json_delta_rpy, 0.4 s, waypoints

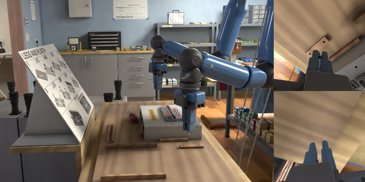R 471 -241 112, 0 0 -100, 51 -86 0, 14. L 432 330 86, 1 1 -100, 59 -81 0, 7. Base. Camera 645 1301 414, -4 -98 -20, -100 5 -1

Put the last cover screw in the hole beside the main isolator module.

{"right": {"position": {"x": 0.4, "y": 52.7, "z": -2.3}, "rotation": {"roll": 0.1, "pitch": -0.4, "yaw": 37.5}, "grip": 0.23}, "left": {"position": {"x": 10.8, "y": -21.7, "z": 10.1}, "rotation": {"roll": -0.6, "pitch": 0.4, "yaw": 35.8}, "grip": 0.00}, "base": {"forward": -0.1, "left": 0.0, "turn_left": 0.0}}
